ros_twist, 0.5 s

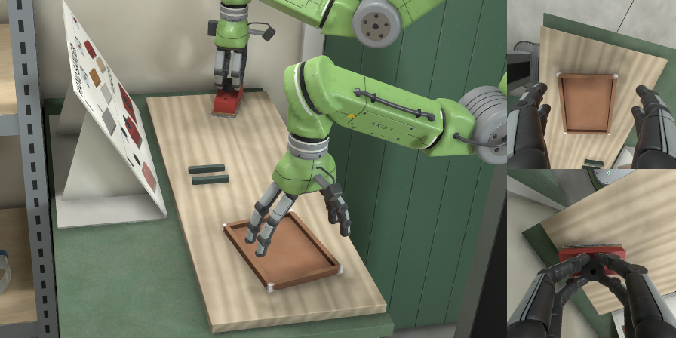R 453 -413 75, 0 0 -100, 40 92 0, 6, tips 19 -10 146, 18 13 146, -18 17 146, -18 -12 145. L 478 197 104, 0 0 -100, 98 20 0, 126, tips 18 74 147, 18 -74 147, -18 -74 147, -18 74 147. Base. Camera 849 1220 870, -23 -82 -52, -97 24 6

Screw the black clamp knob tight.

right_twist: {linear: {x: -0.006, y: 0.003, z: -0.001}, angular: {x: 0.01, y: 0.00, z: -2.01}}
right_gripper: {position: 0.000}
right_thumb: {thumb_x: 0.000, thumb_y: 0.000, thumb_z: 0.000}
right_index: {index_x: 0.000, index_y: 0.000, index_z: 0.000}
right_middle: {middle_x: 0.000, middle_y: 0.000, middle_z: 0.000}
right_ring: {ring_x: 0.000, ring_y: 0.000, ring_z: 0.000}
left_twist: {linear: {x: 0.000, y: 0.000, z: 0.000}, angular: {x: 0.00, y: 0.00, z: 0.00}}
left_gripper: {position: 0.126}
left_thumb: {thumb_x: 0.000, thumb_y: 0.000, thumb_z: 0.000}
left_index: {index_x: 0.000, index_y: 0.000, index_z: 0.000}
left_middle: {middle_x: 0.000, middle_y: 0.000, middle_z: 0.000}
left_ring: {ring_x: 0.000, ring_y: 0.000, ring_z: 0.000}
cmd_vel: {linear: {x: 0.000, y: 0.000}, angular: {z: 0.000}}
